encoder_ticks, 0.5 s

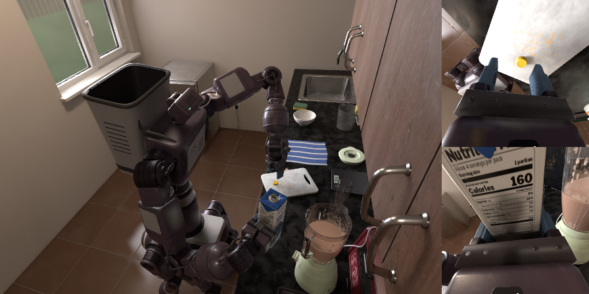R joints 19 15 23 120 -85 81 -42, 530 -243 275, 39 92 0, 92 -39 -7, 67. L joints 102 63 -125 122 -108 45 132, 485 235 74, 4 1 -100, 74 -67 2, 60. Torso joints 226. Camera 613 -850 1054, -29 75 -59, 95 30 -8
2268,2219,2313,3408,1083,2969,1566,67,3208,2764,629,3438,823,2563,3546,60,226

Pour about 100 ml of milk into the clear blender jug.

2423,2321,2304,3301,1248,3069,1753,58,3211,3032,641,3557,718,2664,3442,60,226
